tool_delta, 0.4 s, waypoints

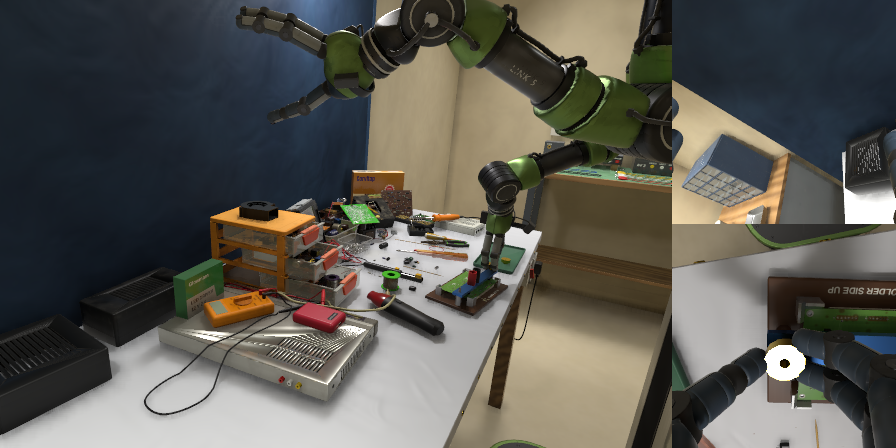R 418 414 1024, -1 100 -1, -57 -1 -82, 15, tips 0 -18 145, 12 14 146, -12 14 146. L -99 -20 628, -99 9 15, 15 83 53, 126, tips 0 75 145, 12 -74 147, -12 -74 147. Base. Camera 475, 1 30 95, 100 -3 0

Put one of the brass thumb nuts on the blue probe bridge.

R503500502501500624485t500511496i500491497m500491497 L500500499 B500500500
